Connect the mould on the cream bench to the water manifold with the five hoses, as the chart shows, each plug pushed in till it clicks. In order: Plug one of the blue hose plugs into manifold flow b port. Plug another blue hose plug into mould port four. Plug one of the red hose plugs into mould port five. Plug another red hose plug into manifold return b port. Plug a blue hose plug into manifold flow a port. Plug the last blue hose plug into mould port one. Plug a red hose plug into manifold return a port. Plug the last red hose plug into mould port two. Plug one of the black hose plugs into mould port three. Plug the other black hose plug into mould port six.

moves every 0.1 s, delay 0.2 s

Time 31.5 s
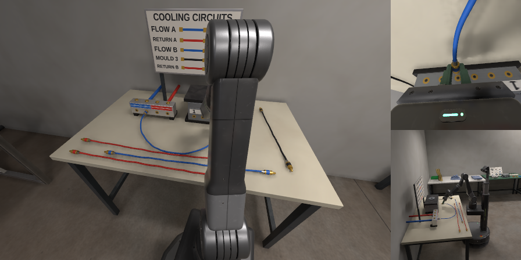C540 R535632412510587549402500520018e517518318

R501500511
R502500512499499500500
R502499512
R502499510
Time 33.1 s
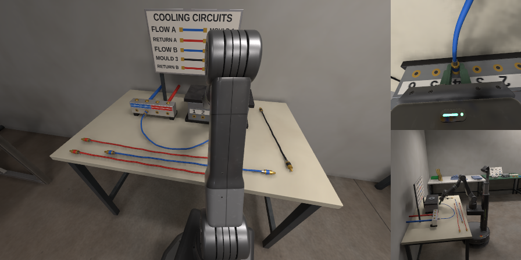C540 R538632425509588546402500519018e518522329

R500498498
R499498496
hold
hold
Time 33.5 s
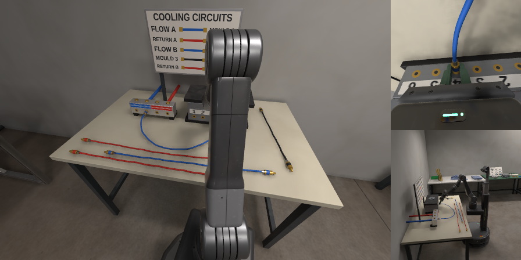C540 R537632424509588548402500519018e517522327

R500498496500500500518
hold
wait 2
R499498497
hold
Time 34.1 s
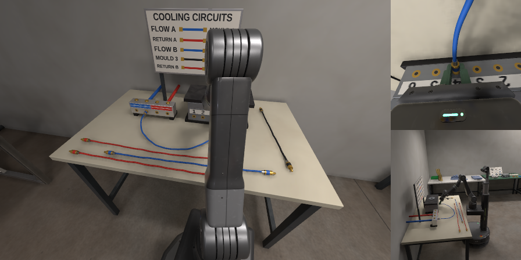C540 R537632424509587548402500519035e517521327

R500499499
R499489493500502500500
R498480487500505500500
R498476483500510500500
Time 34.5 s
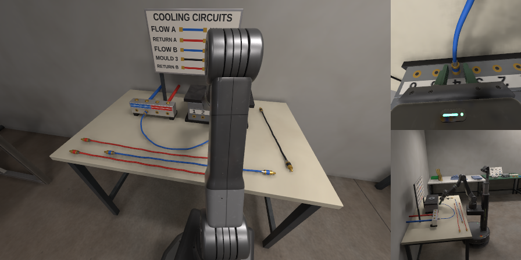C540 R537632423509588548402500519036e517521325

R500478482500516500500
R500481481501518500500
R499485478500519500500
R499489476500519500500
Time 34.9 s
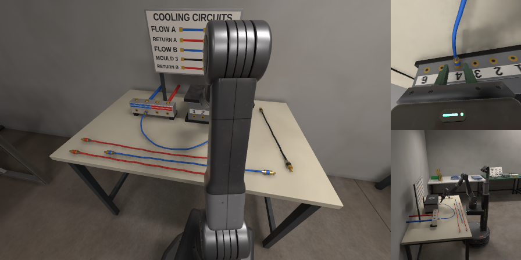C540 R537622417517587545407500536036e516517315

R499493475500519499500
R499497474500520499500
R498500473500520500500
R499502473500519500500
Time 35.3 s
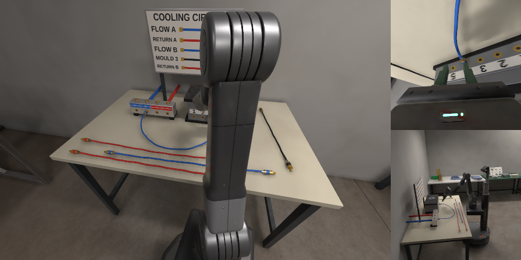C540 R536618407530587539420501561036e514515309

R499503473501519500500
R499503473500519500500
R499503473500519500500
R498503473500520500500
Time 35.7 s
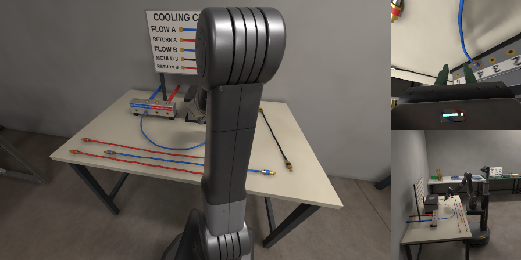C540 R535619395540587529441500581036e513514305

R498504472500520500500
R498505473500519500500
R498506473500519500500
R498507474500519500500
